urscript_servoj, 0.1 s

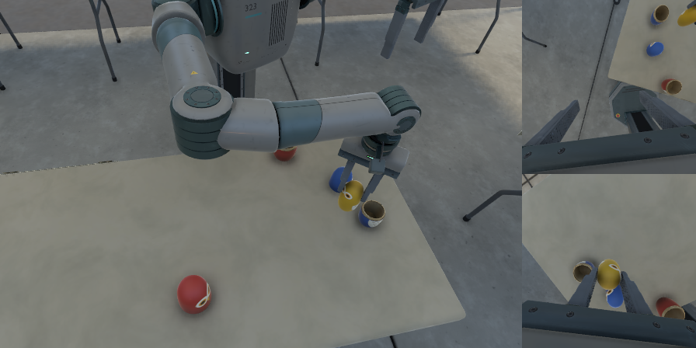R joints 97 25 -94 93 -84 89 -49, 627 -91 141, -1 0 -100, -89 -45 1, 47. L joints 119 49 -86 125 -59 100 -101, 432 228 326, 0 0 -100, 0 -100 0, 128. Torso joints 607. Base. Camera 841 -566 790, -47 39 -79, 59 81 5
servoj([1.6847, 0.4360, -1.6338, 1.6290, -1.4606, 1.5566, -0.8516]) # right
rq_move(161) # right
servoj([2.0752, 0.8620, -1.4977, 2.1746, -1.0374, 1.7485, -1.7681]) # left
rq_move(0) # left
set_torso([0.607])
set_base([0.000, 0.000, 0.0000])

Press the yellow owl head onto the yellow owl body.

servoj([1.6758, 0.3067, -1.6291, 1.4550, -1.4700, 1.5553, -0.8965]) # right
rq_move(180) # right
servoj([2.0757, 0.8624, -1.4969, 2.1749, -1.0362, 1.7480, -1.7678]) # left
set_base([0.000, 0.000, 0.0003])
